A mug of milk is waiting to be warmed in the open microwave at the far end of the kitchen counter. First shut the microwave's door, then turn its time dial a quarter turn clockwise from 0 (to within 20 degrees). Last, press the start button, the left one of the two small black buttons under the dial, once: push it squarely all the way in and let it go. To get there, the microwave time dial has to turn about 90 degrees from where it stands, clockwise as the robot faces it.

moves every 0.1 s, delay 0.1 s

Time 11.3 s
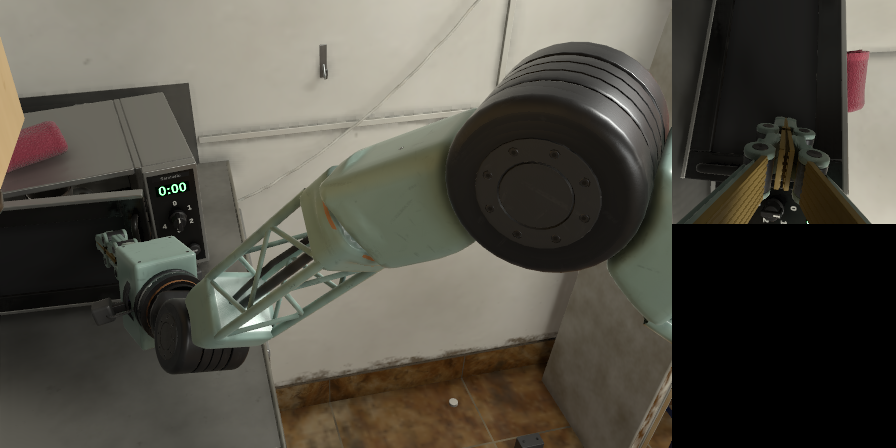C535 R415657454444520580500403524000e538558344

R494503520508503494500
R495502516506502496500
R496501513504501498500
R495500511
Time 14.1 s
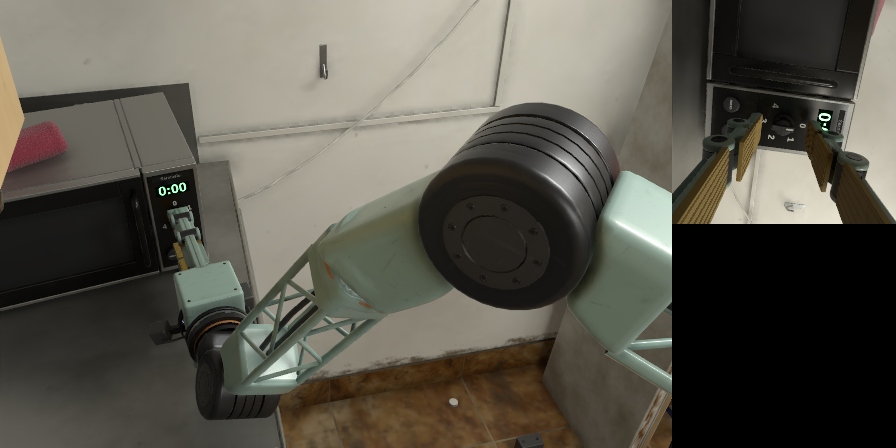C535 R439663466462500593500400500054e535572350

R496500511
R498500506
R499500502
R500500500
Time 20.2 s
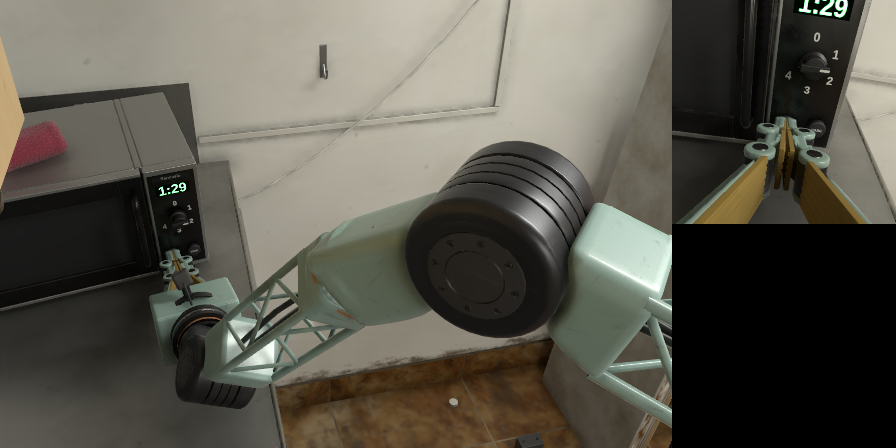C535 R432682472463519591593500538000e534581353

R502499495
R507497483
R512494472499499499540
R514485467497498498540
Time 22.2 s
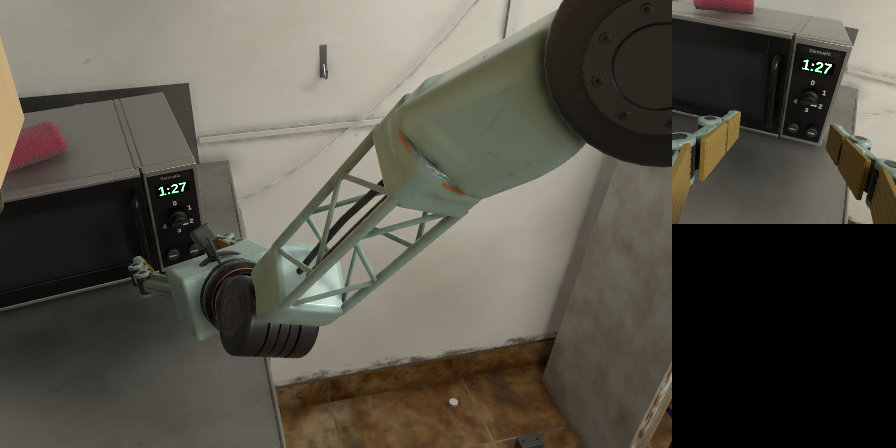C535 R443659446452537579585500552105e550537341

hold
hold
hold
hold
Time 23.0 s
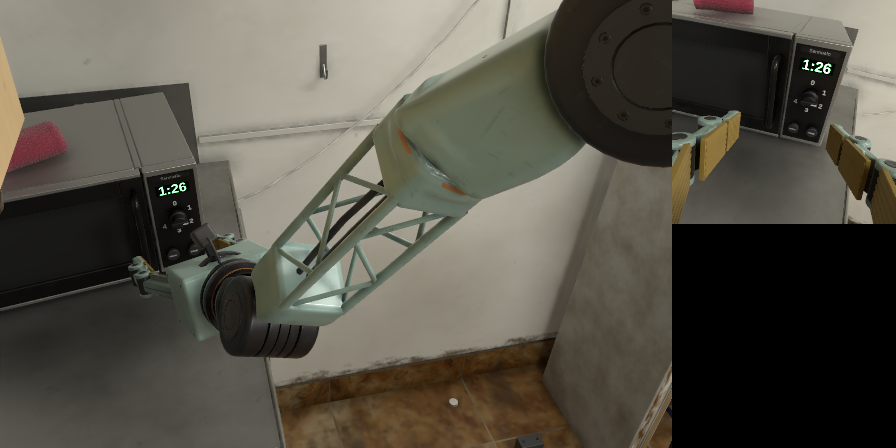C535 R443659446452537579585500552105e550537341

done
